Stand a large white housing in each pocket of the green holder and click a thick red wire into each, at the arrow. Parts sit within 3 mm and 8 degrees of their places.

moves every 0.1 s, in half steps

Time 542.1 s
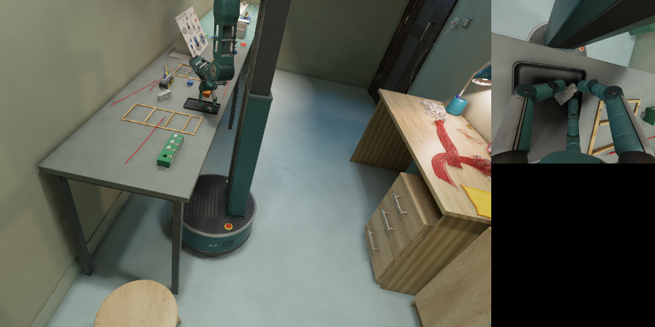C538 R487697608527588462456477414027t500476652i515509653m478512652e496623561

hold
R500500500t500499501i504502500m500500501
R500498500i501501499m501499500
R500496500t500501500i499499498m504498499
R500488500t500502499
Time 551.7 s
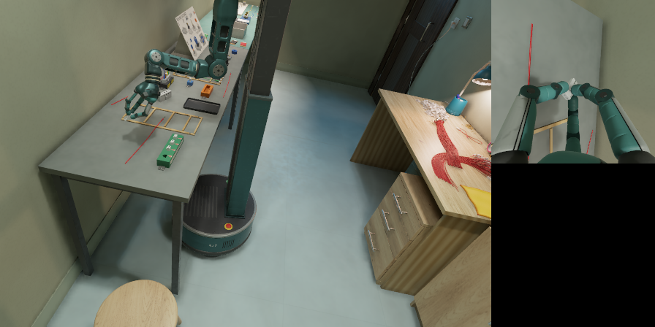C538 R409667517446579471424470557010t500483651i504502651m485509651e488624570

R525510419483524451500m507493496
R531512428489524449500m507493496
R536514434493522449500m507493496
R542518445497520448500m507493496
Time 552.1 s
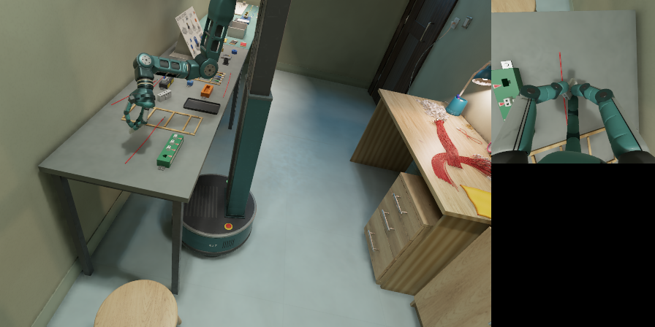C538 R417670501474592472430502572010t500483651i504502651m485509651e477622564

R547522453501520448500m507493495
R551524461507520448500m507493495
R552524469511518449500m507493496
R554524477515516449500m506493496
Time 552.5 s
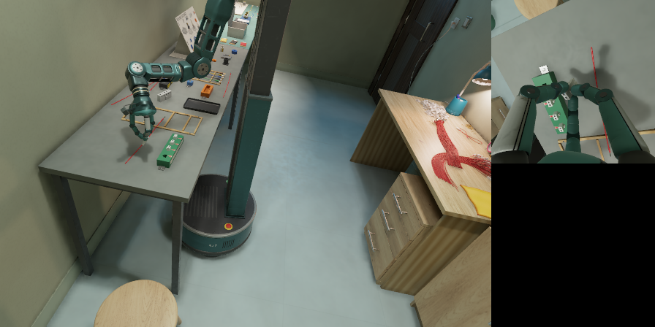C538 R429676493508598480446521582010t500483651i504502651m485509651e470620558

R555526484517514449500m506493496
R557526488519514449500m507493496
R555526491519514451500t500505498m506494497
R545520493517512461500t500504499i500499500m504496498
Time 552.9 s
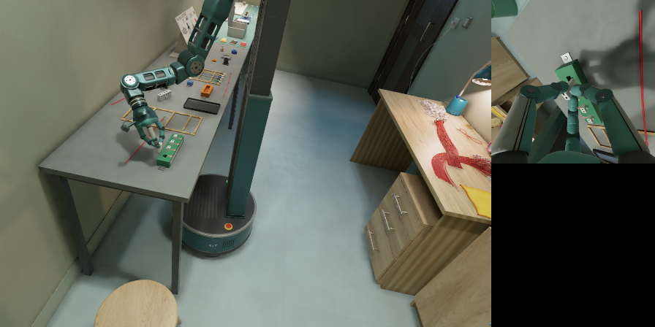C538 R442681491542590491465525590010t500482651i504502651m485509651e463617551

R532514496512508473500m504495498
R516508497507504486500m504495498
Rm504495498
R500500500m504495498
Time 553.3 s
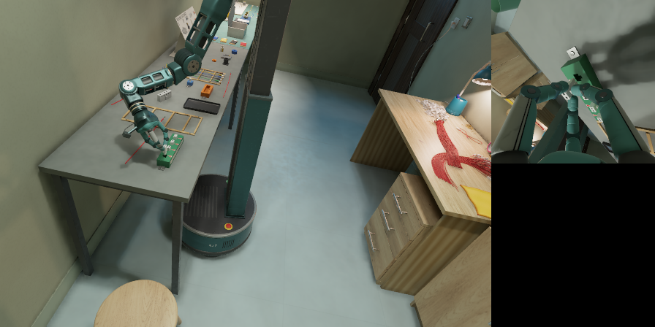C538 R445682490550586494469524592010t500482652i505503651m485509652e460615549

Rm504495497
Rm505495497
R502506502498500502500m504495497
R502512502498498506500m504495498
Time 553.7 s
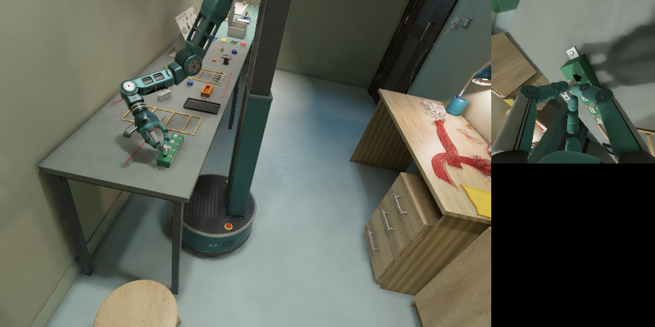C538 R445684491549587493469525592010t500482652i505503651m485509651e461616549

R502516502500498506500m504495498
R502516502500500504500m504495498
R500516500m504495498
R500514500m504495497
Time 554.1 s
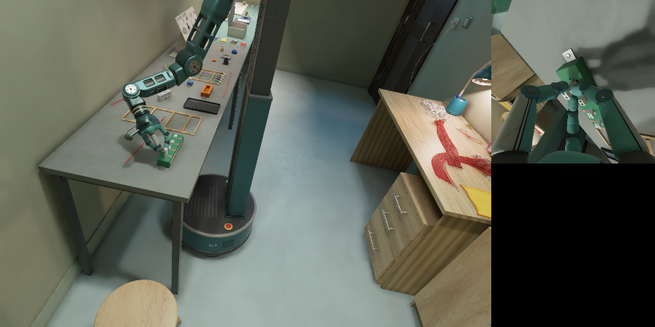C538 R446687491547588493468524592010t500482652i505503651m485509652e461616549

R498512500m504495497
R500514500m504495497
R500512500500500502500m504495498
R500512502m504495498
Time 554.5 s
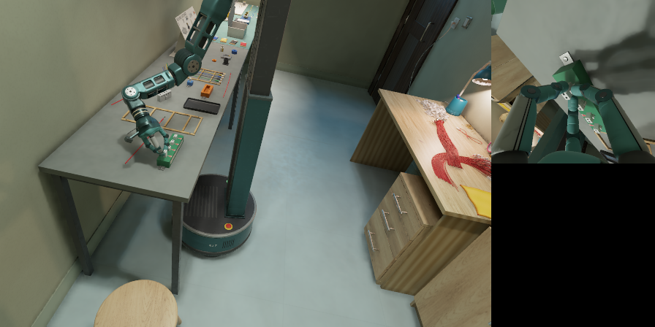C538 R445689491546588493468524592010t500482652i505503651m485509651e460615548

R502512502m504495498
R500510500m504495498
Rm504495498
Rt500505498m505494497
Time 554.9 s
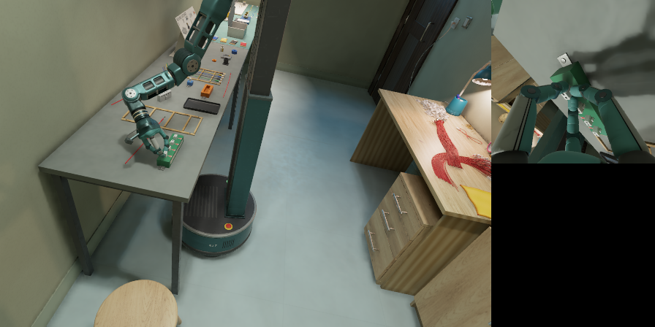C538 R445691491546589493468524592009t500482652i503502650m485509652e460615548

Rt500506497m506493496
Rt500507497m507493496
Rt500505498m505494497
Rt500501499m502498499
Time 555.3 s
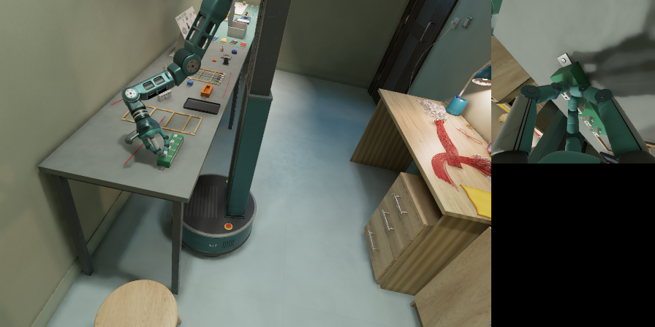C538 R445691491546589493468524592009t500482652i503502650m485509652e460615548

Rt500499500m499500500
Rt500499500i501501500m499501500
Rt500498500i503501500m498501500
Rt500498500i504502500m498501500
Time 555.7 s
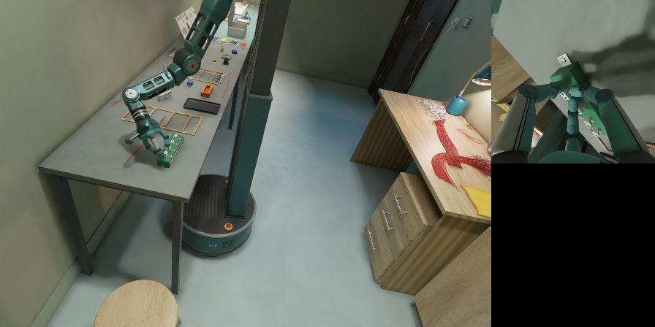C538 R445691491546589493468524592012t500480652i503502649m483510652e460615548

Rt500496500i506503501m497502500
Rt500497500i506504502m498501500
Rt500499500i507504503m500500499
Rt500502500i507504503m501499500
